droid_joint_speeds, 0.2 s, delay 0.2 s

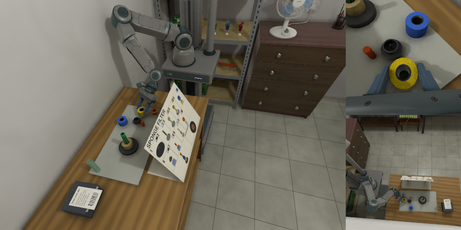R joints 60 58 55 139 38 -61 127, 510 -126 50, 61 -30 -73, -43 -90 1, 50. Torso joints 552. Base. Camera 1116 361 824, -60 -28 -75, -33 94 -9

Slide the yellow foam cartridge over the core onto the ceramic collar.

[-0.06, -0.32, 0.18, -0.27, 0.46, 0.39, -0.31, 0.55, -0.001, 0.000, 0.000, 0.00]
